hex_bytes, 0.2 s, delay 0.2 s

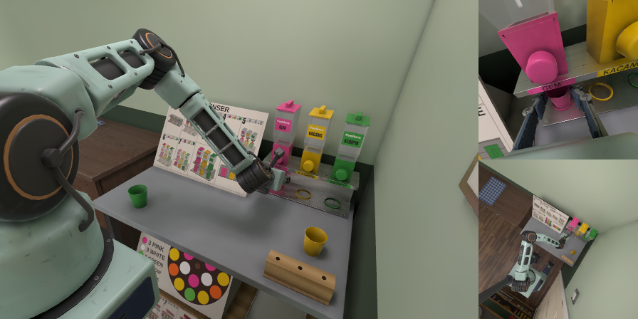R 162 450 716, 39 48 78, 89 0 -45, 52. Base. Camera 506, 2 48 88, 100 -5 0

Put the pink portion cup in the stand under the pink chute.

80080080080080080080A800800800
